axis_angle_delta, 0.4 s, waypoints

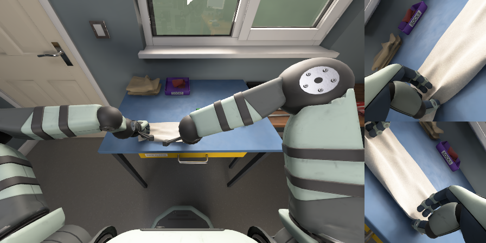R 449 -7 843, 0 0 -100, 100 7 0, 15, tips 13 25 104, 18 53 106, 3 53 105, -11 53 102. L 474 175 836, 0 0 -100, -100 6 0, 23, tips 13 -22 104, 18 -56 106, 4 -59 105, -12 -55 103. Base. Head 0 49. Camera 132 1 1328, 66 0 -75, 0 -100 0

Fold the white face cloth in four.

right position: -0.4 0.0 0.0; gripper: 2.7; thumb: 0.0 -0.6 0.0; index: 0.0 0.6 0.0; middle: 0.0 0.6 0.0; ring: 0.1 0.6 0.0
left position: -0.9 0.0 -0.2; rotation: -0.22 0.11 -0.97 0.4; gripper: 3.4; thumb: 0.0 0.6 0.0; index: 0.0 -0.6 -0.1; middle: 0.0 -0.4 0.0; ring: 0.1 -0.8 -0.1
base: 0.0 0.0 0.0
